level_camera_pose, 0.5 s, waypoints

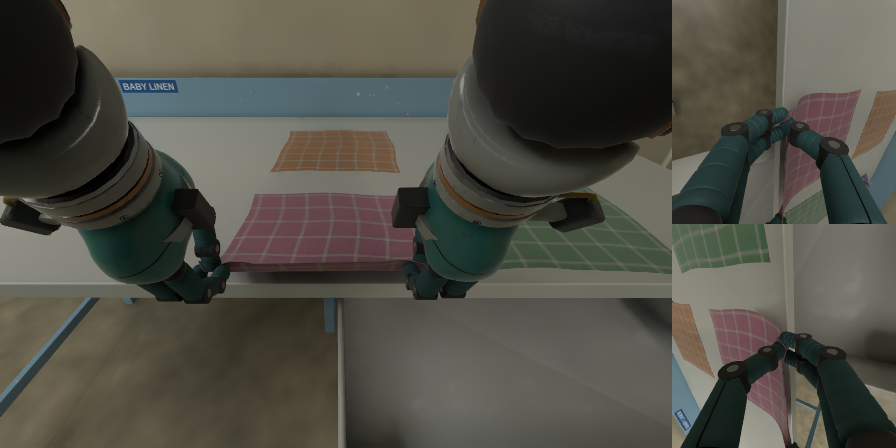R 88 205 231, 2 86 50, 0 51 -86, 0, tips 0 -4 146, 12 3 148, -12 4 147. L -126 206 227, 0 87 50, 0 -50 87, 0, tips 0 4 146, 12 -3 148, -12 -4 147. Base. Head 0 34. Camera 1059, 0 56 83, 100 0 0
R522551308502586550500551414000t500500500i500500500m500500500 L468552307500587550500450587000t500500500i500500500m500500500 B500500500 E500500

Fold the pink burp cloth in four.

R522544302502592538499538408000t500512494i500489495m500490496 L468544302500593538500462593000t500487493i500511495m500508496 E500499
